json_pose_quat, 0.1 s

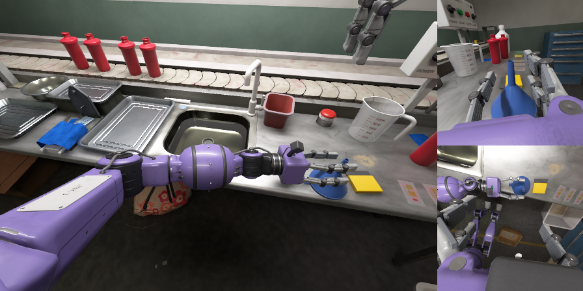R 546 -218 532, 0 0 -100, 0 -100 0, 128. L 565 -263 235, 17 -99 1, -97 -17 15, 65. Camera 194 15 647, 68 13 -73, 18 -98 0
{"right": {"position": [0.546, -0.218, 0.532], "rotation": [0.000, -1.000, 0.001, 0.000], "gripper": 0.128}, "left": {"position": [0.565, -0.263, 0.235], "rotation": [0.497, 0.573, -0.411, 0.506], "gripper": 0.065}}

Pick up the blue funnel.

{"left": {"position": [0.566, -0.275, 0.233], "rotation": [0.495, 0.574, -0.410, 0.507], "gripper": 0.046}}
